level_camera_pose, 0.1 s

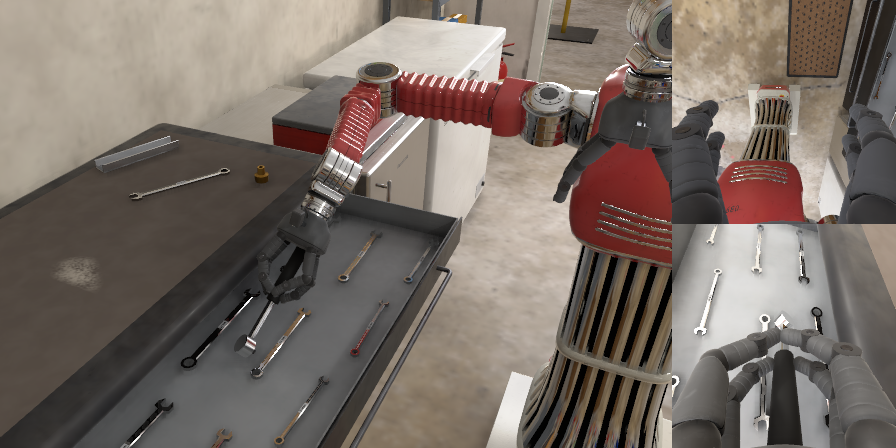R -110 671 872, -46 67 -58, -87 -24 42, 0, tips 18 -9 142, 18 4 140, -18 16 146, -18 -17 146. L 382 419 743, 0 100 0, -90 0 44, 126, tips 18 74 147, 18 -74 147, -18 -74 147, -18 74 147. Camera 1558, 0 52 85, 100 0 0
R472668468454567442413476542000t500500500i500500500m500500500r500500500 L596605436500600500410500544126t500500500i500500500m500500500r500500500

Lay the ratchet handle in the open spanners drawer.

R470677469454567442413476542018t500491504i500513506m500498499r500504499
